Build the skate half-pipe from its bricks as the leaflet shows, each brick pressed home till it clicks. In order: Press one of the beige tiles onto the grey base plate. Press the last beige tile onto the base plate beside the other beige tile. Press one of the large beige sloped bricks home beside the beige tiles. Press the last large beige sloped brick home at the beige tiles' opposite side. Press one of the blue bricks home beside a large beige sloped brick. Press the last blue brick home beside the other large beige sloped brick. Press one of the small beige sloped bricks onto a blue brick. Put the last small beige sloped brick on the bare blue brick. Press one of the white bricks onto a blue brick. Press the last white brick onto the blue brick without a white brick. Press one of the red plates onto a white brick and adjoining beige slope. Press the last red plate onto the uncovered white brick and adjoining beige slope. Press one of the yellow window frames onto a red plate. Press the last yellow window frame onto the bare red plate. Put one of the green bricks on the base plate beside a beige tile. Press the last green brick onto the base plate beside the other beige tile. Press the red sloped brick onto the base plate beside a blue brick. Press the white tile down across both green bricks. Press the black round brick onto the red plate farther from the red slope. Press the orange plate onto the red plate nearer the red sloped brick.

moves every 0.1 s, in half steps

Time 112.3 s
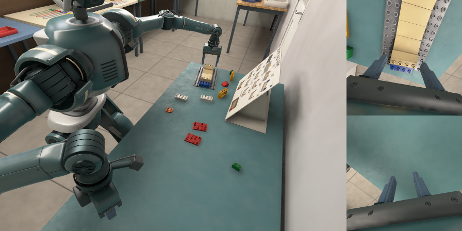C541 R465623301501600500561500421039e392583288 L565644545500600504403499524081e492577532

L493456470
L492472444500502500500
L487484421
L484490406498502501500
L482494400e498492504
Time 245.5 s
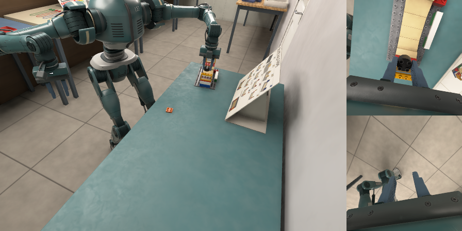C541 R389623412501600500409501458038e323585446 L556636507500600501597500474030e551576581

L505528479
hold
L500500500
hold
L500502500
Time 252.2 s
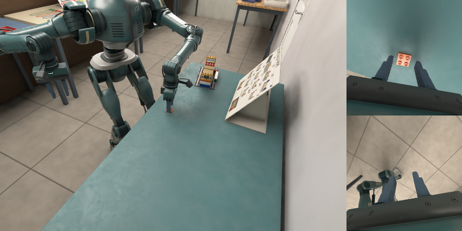C541 R389623413501600500409501458038e323584446 L503655438500600500482500402049e530587506

L497524502
L498518501
L500510500
hold
hold
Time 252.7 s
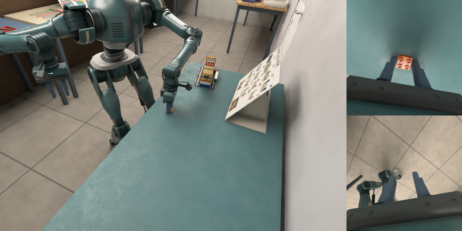C541 R389623412501600500409501458038e323584446 L503658438500600501481501402038e529589506

L500500500499500498484
hold
hold
hold
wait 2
L504470512501508502500
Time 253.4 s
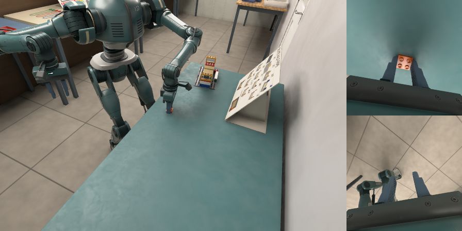C541 R389623412501600500409501458038e323584446 L503658438500600500481500402031e529589506

L509442526501516502500
L519438553500526500500
L528454576500532500500
L535466589500536500500
L538474593503538500500
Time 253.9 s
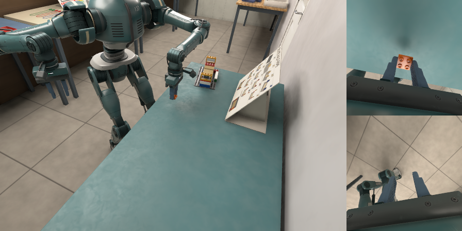C541 R389623412501600500409501458038e323584446 L508645453500600499459500409031e541582519

L539478595503538500500
L541482594501536502500
L544486594501536502500
L547488592502536499500
L548490591502538499500
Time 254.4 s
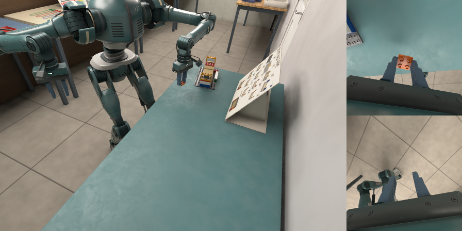C541 R389623412501600500409501458038e323585446 L519640478500600500431500428031e552578544

L550492592503538500500e516482604
L551494591501536502500
L553494587500536500500
L555496586500536500500
L557496585502536499500
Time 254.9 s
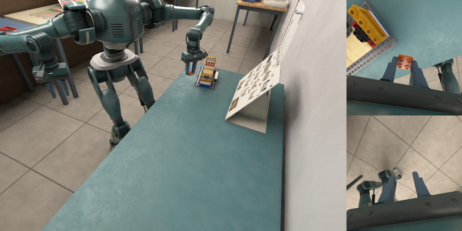C541 R389623412501600500409501458038e323585446 L532638502500600500411500455031e553576573

L559498585502536499500
L561498584501538502500
L561500584501538502500
L563502583500536500500
L565502579502536499500
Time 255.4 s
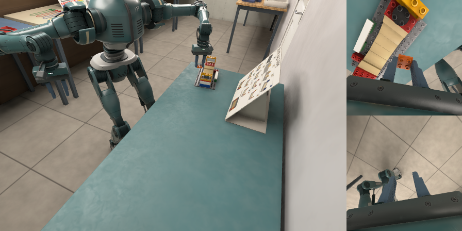C541 R389623412501600500409501458038e323585446 L548638525499600500401499487031e544576599

L568504577502538499500
L570506576500538500500
L567510575500536500500
L556514561500530500500
L543516543502524499500
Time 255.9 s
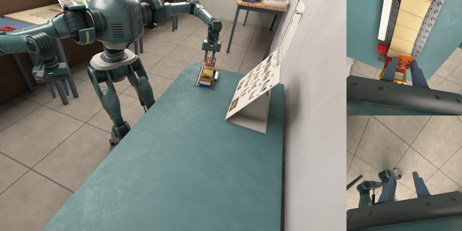C541 R389623413501600500409501458038e323585446 L564640544499600501402499519031e535575611

L525510524502514499500
L509504509
hold
hold
hold
L501506504497500500500
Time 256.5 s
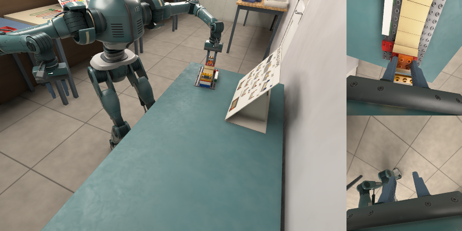C541 R389623412501600500409501458038e323585446 L567642547499600501403499525031e534575612

L501512509
L501514509
L502510503
hold
L500504500
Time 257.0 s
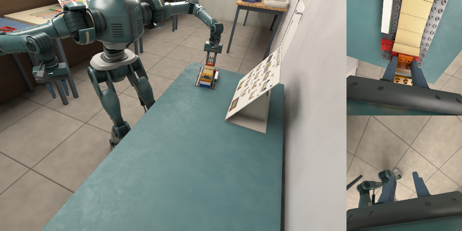C541 R389623412501600500409501458038e323585446 L568644549500600500403500525031e533575613

L500502500
L500500500
L500498500
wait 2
L500498500500500500510
L500500500500500500508
hold
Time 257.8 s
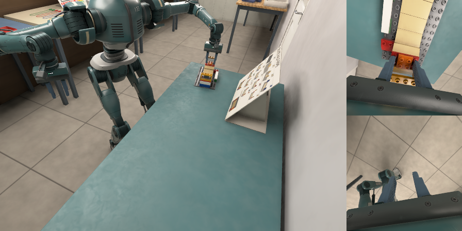C541 R389623412501600500409501458038e323585446 L568644549500600500403500525039e533575613

L500500500
hold
hold
L499488498
L500476500500500500470
L500482500
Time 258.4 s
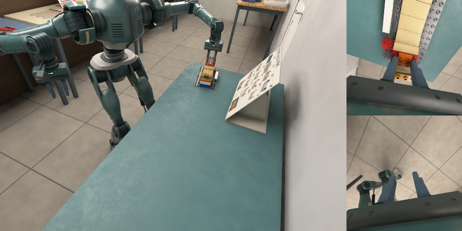C541 R389623412501600500409501458038e323585446 L568641549500600500403500525026e533575614

L500494500
hold
hold
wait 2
L500506500
L500514500
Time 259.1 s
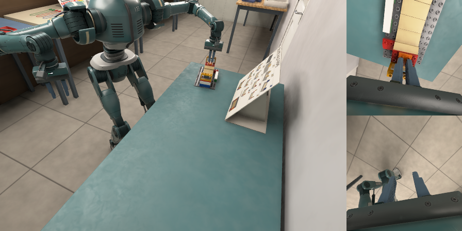C541 R389623412501600500409501458038e323585446 L568641549500600500403500525008e533575614

L500518500
L500518500
L500520500
L500514500
L500506500
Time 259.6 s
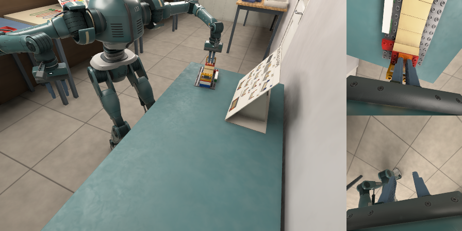C541 R389623413501600500409501458038e323585446 L568643549500600500403500525008e533575613

L500498500
L500498500500500500500
hold
hold
L499468498
L499436496500500500540
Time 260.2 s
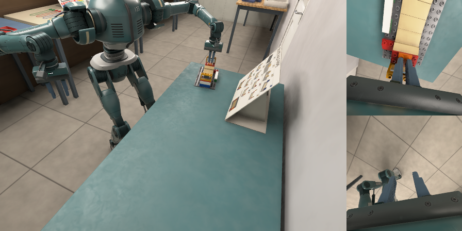C541 R389623412501600500409501458038e323585446 L568640549500600500403500525008e533574613

L499416488500500500540
L496412478500500500540
L496416464503500500540
L494422450503500500540
L491438433500500500539
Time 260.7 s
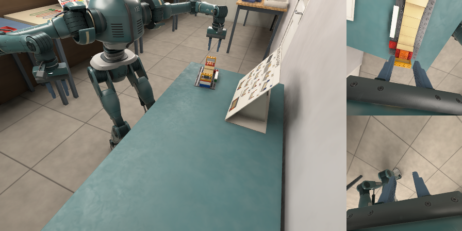C541 R389623413501600500409501458038e323585446 L567618541500600501403500525047e538574608

Re500502500 L490456425500500500500e541486438
L491482433e532484442
L494500447
L496508471
hold
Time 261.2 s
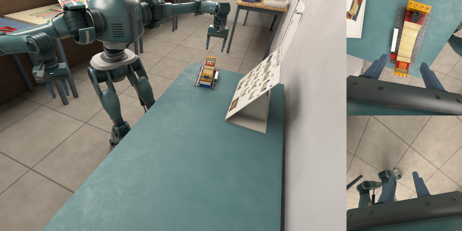C541 R389623412501600500409501458038e323585446 L565613526500600501403500525077e545571596

hold
hold
hold
hold
hold
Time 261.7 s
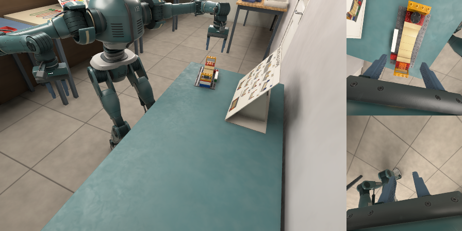C541 R389623412501600500409501458038e323585446 L565613526500600501403500525077e545571596

hold
hold
hold
hold
hold
